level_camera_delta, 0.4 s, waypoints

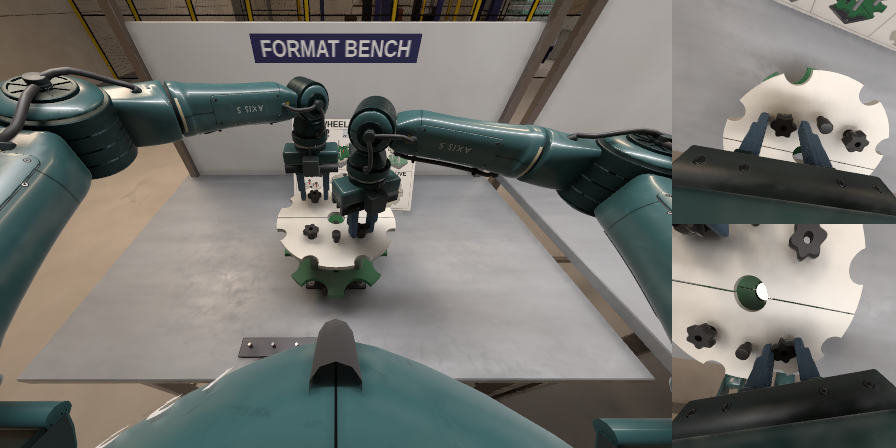R 52 332 319, 0 100 0, 92 0 40, 28. L -51 332 434, 0 100 0, 100 0 4, 42. Base. Head 0 45. Camera 543, 0 71 71, 100 0 0

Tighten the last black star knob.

R501500499500606500472 L500499501500393500500 B500500500 E500499
